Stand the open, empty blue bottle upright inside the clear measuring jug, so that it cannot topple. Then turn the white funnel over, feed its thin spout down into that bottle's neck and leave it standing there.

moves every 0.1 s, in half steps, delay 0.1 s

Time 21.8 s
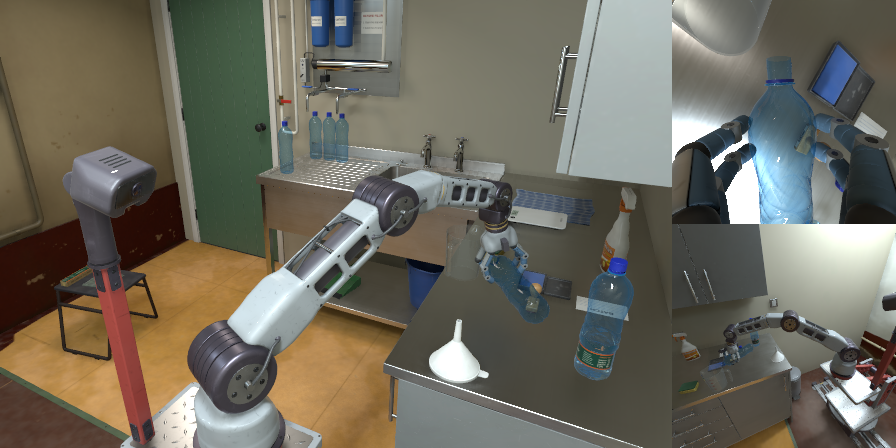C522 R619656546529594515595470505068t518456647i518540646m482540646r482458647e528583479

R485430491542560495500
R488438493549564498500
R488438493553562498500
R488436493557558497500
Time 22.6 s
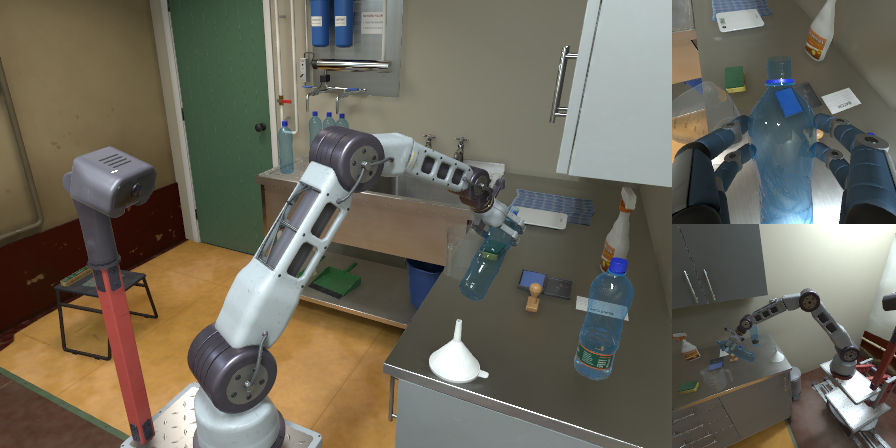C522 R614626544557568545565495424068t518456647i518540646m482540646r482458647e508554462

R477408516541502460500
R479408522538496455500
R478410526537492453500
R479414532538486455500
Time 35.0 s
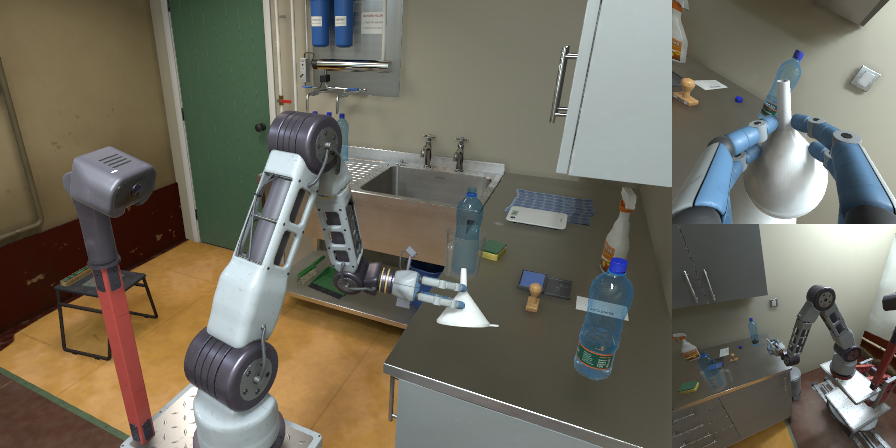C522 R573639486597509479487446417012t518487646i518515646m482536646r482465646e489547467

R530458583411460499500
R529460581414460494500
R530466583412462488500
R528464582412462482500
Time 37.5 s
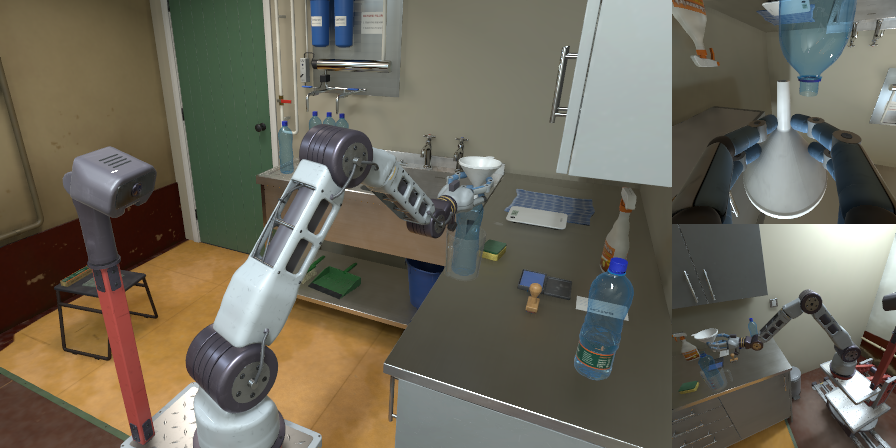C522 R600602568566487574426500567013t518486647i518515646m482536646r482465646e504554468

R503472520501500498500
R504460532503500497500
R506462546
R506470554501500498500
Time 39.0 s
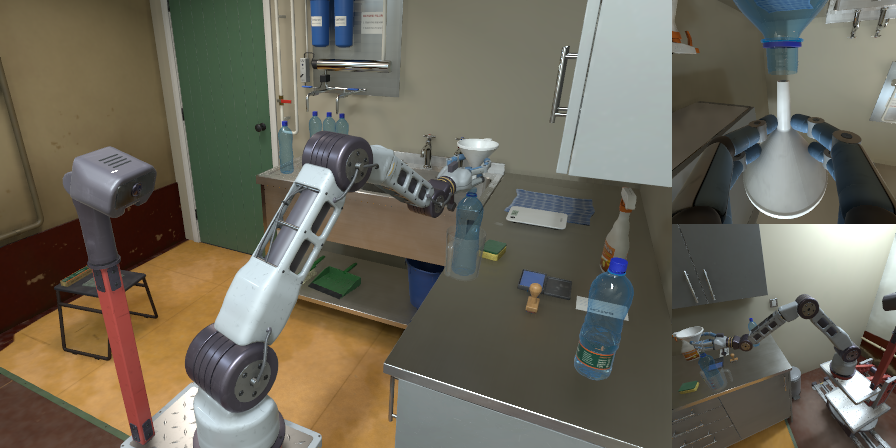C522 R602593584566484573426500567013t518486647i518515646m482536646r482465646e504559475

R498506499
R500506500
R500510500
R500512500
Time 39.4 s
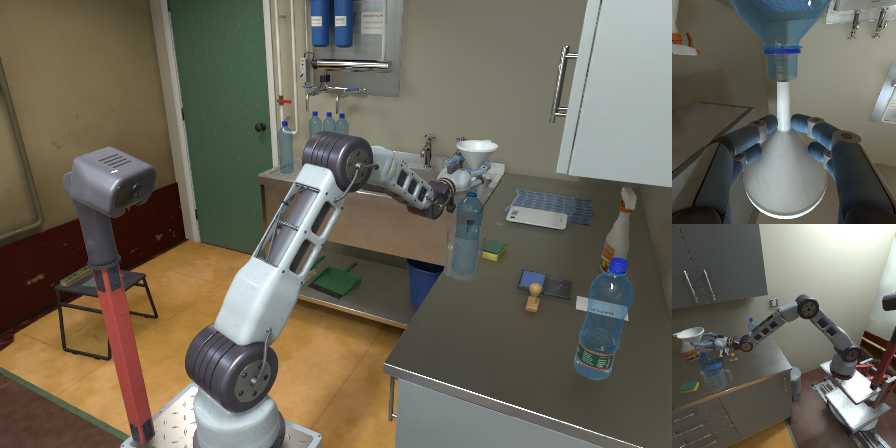C522 R602594583566484573426500567013t518486647i518515646m482536646r482465646e504559475

R500516500
R500520500
R500524500
R500526500
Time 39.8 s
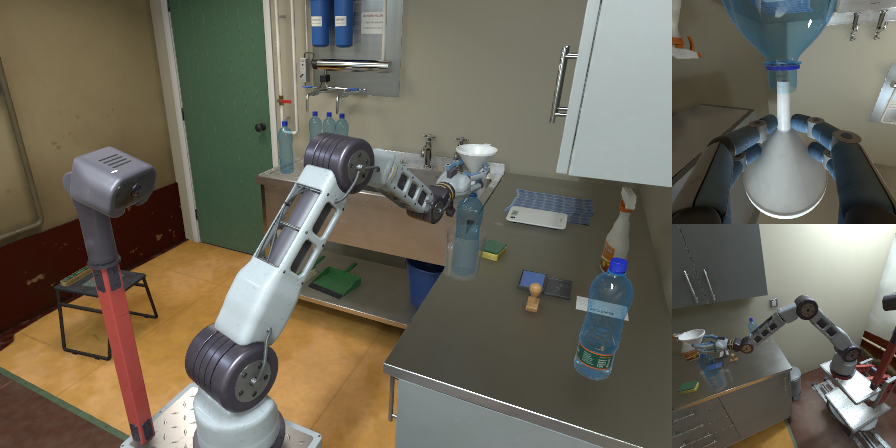C522 R602598583566484573426500567013t518486647i518515646m482536646r482465646e505560476

R500524500
R500522500
R500520500
R500514500
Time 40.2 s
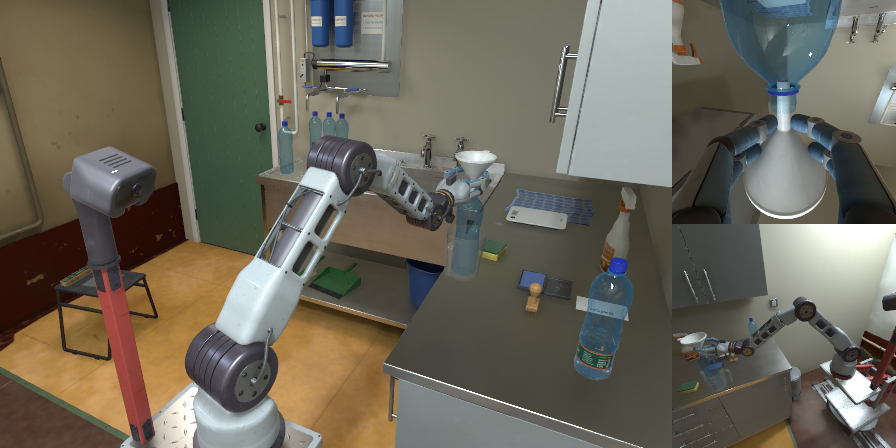C522 R602603583566484573426500567013t518486647i518515646m482536646r482465646e506562477

R500506500
hold
hold
R500502500t500506498i500492497m500493499r500507499
Rt500502499i500497499m500498500r500502500
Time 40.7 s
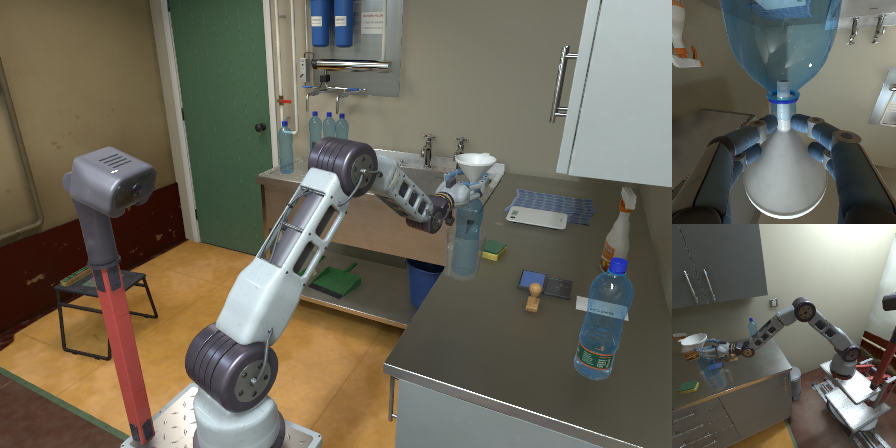C522 R601604583566484573426500567013t518486647i518515646m482536646r482465646e507562478

Rt500499500i500501500m500501500r500499500
hold
Rt500499500i500501500m500501500r500499500
R500500500t500499500m500501500r500499500
R500502500t500497500i500503500m500503500r500497500
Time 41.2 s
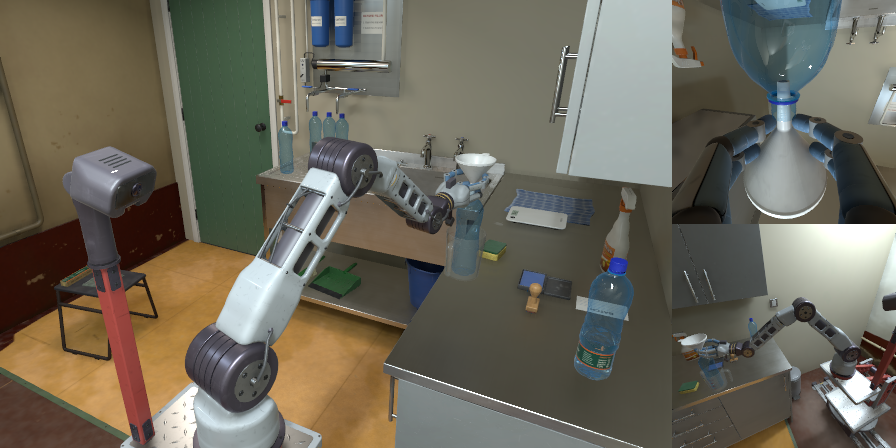C522 R601604583566484573426500567017t518484647i518517647m482538647r482463646e507562478

R500506500t500492500i500508500m500506500r500493500
R500510500t500486500i500515500m500509500r500491500
R500512500t500482500i500517500m500511500r500489500
R500514500t500483500i500516500m500512500r500488500
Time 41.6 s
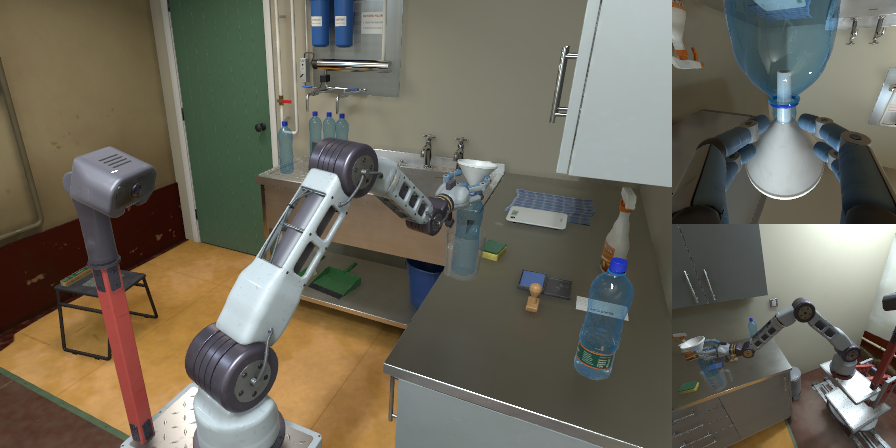C522 R601606583566484573426500567037t518474647i518527647m482545647r482456647e507563478

R499514498t500486500i500514500m500512500r500488500
R494512491t500488500i500513500m500512500r500488500
R483508482t500489500i500512500m500512500r500488500
R465506462t500491500i500510500m500509500r500491500
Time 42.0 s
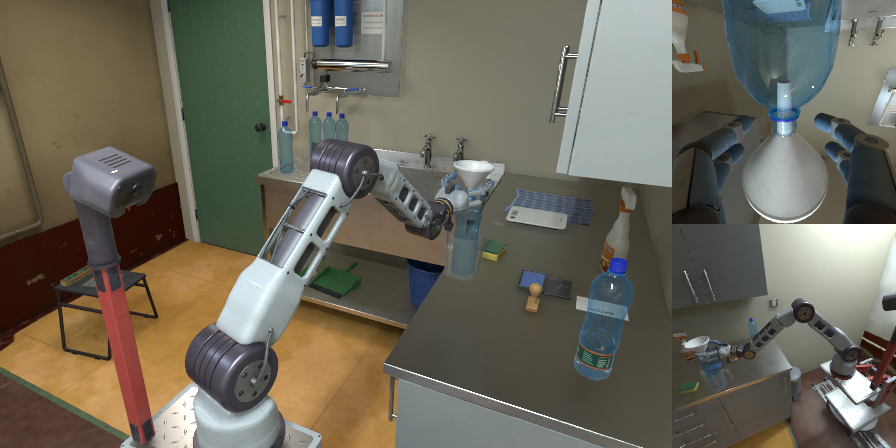C522 R601608582566484573426500567073t518455647i518544647m482559647r482441647e508563478

R448508445m500504500r500496500
R439510431
R436514430m500498500r500502500
R445510438m500497500
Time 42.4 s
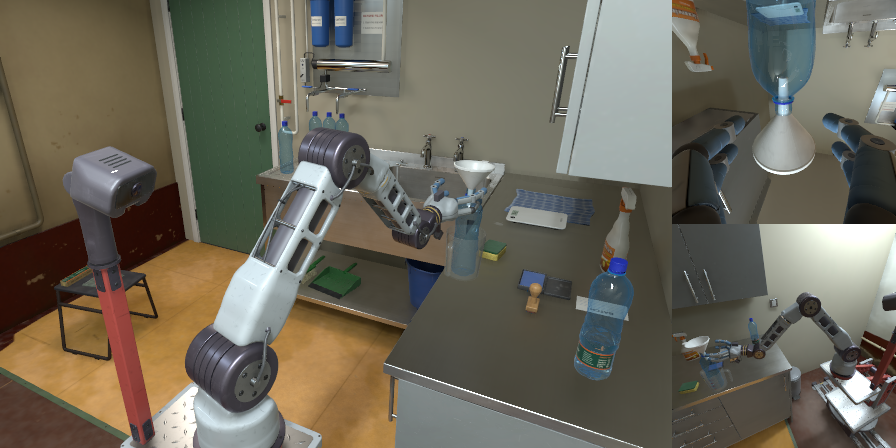C522 R590610570566484573426501567087t518448647i518552647m482565647r482435647e503557473

R459508455m500497500r500503500
R476504473m500497500r500503500
R489502488m500497500r500503500
R497500497r500503500
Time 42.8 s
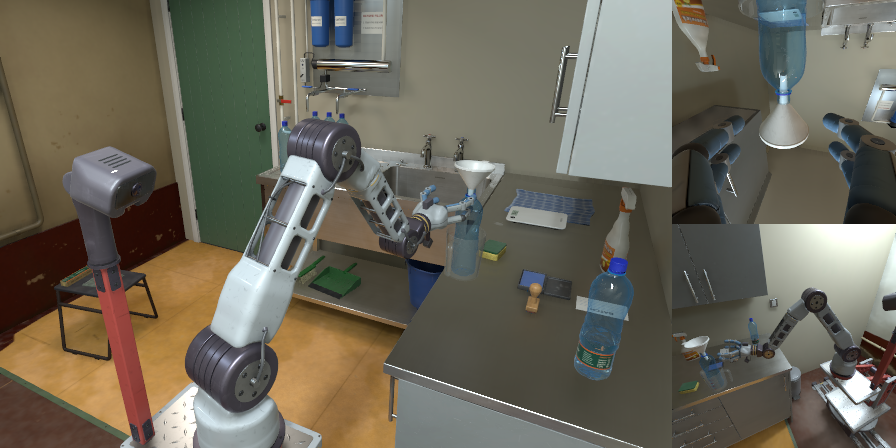C522 R583611562566484573426501567088t518448647i518552647m482562647r482439647e498551468

Rm500497500r500503500
Rm500497500r500503500
Rm500497500r500503500
Rm500497500r500503500
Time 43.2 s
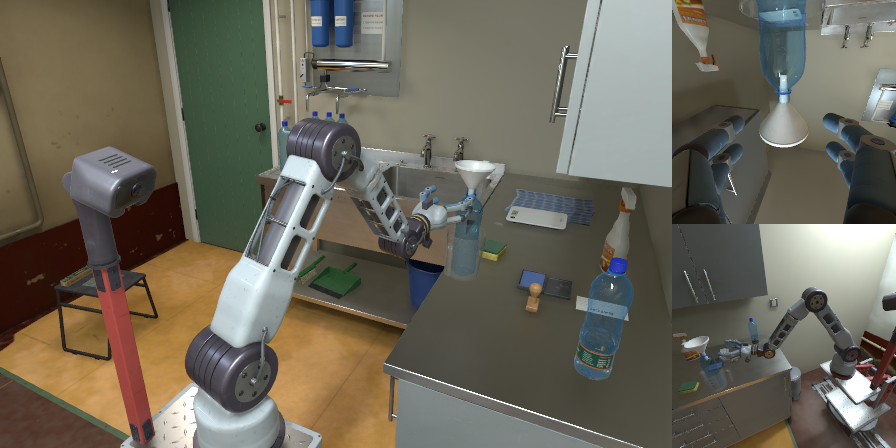C522 R582611562566484573426501567088t518448647i518552647m482558647r482442647e498551468

Rm500497500r500503500
Rm500497500r500503500
Rm500497500r500503500
Rm500497500r500503500
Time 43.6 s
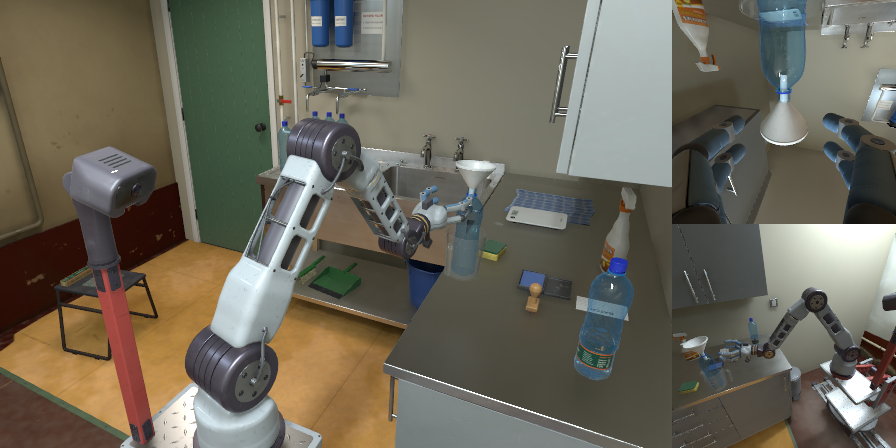C522 R582611562566484573426501567088t518448647i518552647m482555647r482445647e498551468

Rm500497500
hold
hold
hold
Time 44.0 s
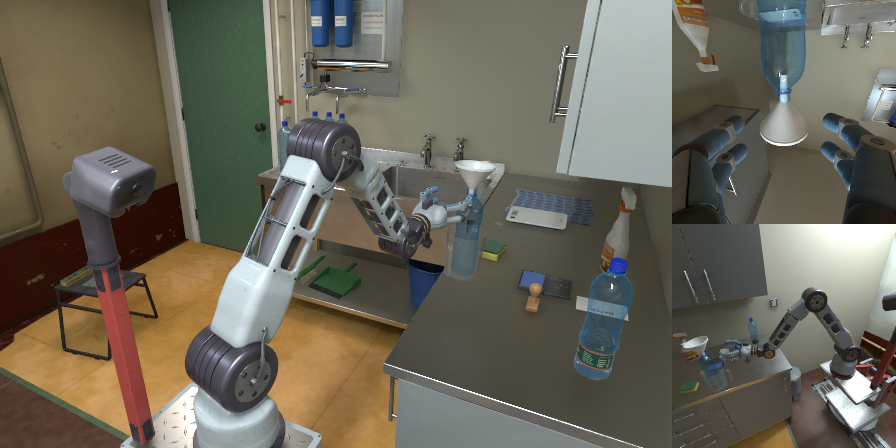C522 R582611562566484573426501567088t518448647i518552647m482552647r482447647e498551468

hold
hold
hold
hold
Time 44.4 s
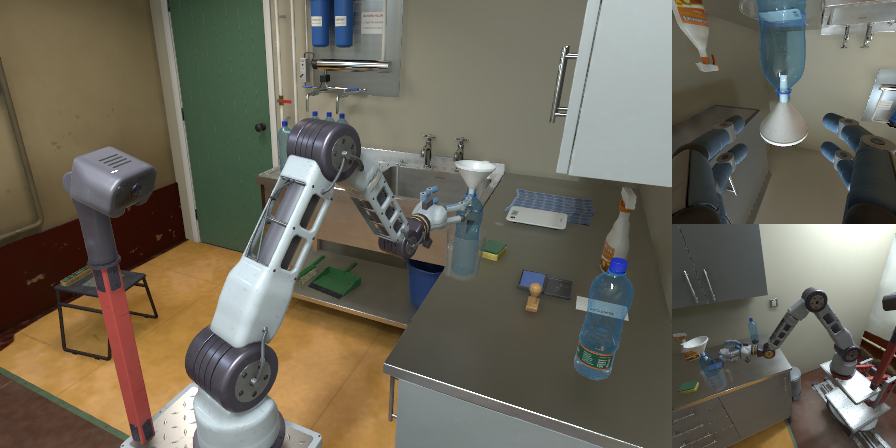C522 R582611562566484573426501567088t518448647i518552647m482552647r482447647e498551468

hold
hold
hold
hold
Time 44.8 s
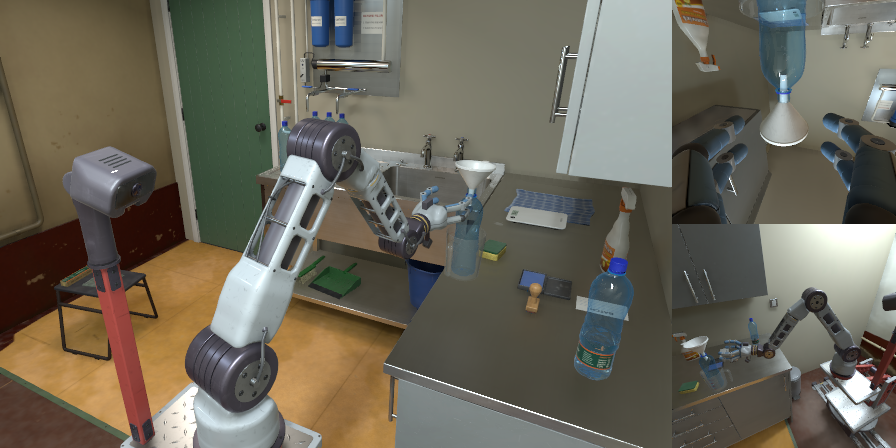C522 R582611562566484573426501567088t518448647i518552647m482552647r482447647e498551468

done
